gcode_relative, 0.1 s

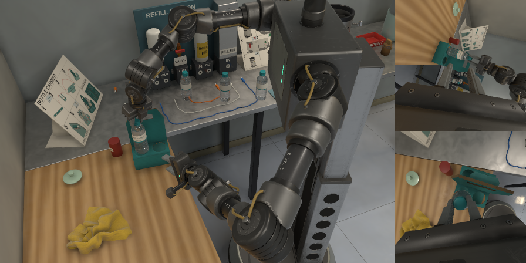R 653 -98 247, 23 -25 -94, -73 -68 0, 29. L 503 170 281, 60 -71 -37, 24 -29 93, 36. Base. Camera 359 987 1144, 4 -75 -66, -100 0 -5

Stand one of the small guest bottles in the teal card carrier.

T1 G91 G1 X0.0 Y0.0 Z0.0 A0.0 B0.0 C0.0 S23.6
